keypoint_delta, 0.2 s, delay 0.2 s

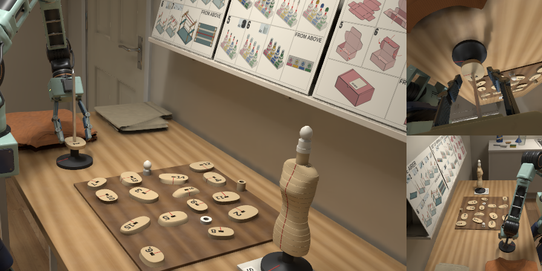R -361 543 1465, 30 81 -51, 86 0 51, 72. Base. Camera 634, 2 33 94, 100 -7 0

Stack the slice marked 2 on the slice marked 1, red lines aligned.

R496419516484503503492502488 B500500500
